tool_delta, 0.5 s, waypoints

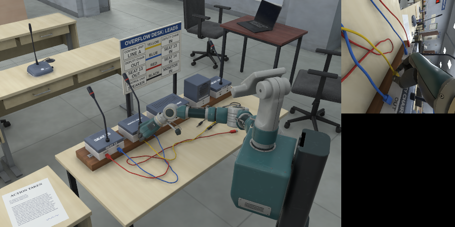R -142 1063 1391, -42 80 42, -70 2 -72, 3, tips 17 34 124, 16 58 125, 7 45 62, -11 43 56, -22 42 51. Base. Camera 1128, 0 55 84, 100 0 0

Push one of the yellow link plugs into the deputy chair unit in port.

R493496504500498501497t503535483i508465480m500500500r500499500l501500500 B500500500
